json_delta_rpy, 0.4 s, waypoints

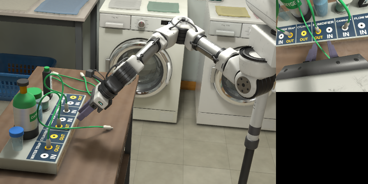R 835 -69 938, 66 -12 -75, -16 -99 2, 34. Base. Camera 894 1297 1735, -17 -87 -46, -99 16 5

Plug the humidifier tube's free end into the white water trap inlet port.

{"arm": {"position": {"x": -83.5, "y": -27.8, "z": 6.0}, "rotation": {"roll": 6.3, "pitch": 32.8, "yaw": 18.4}}}
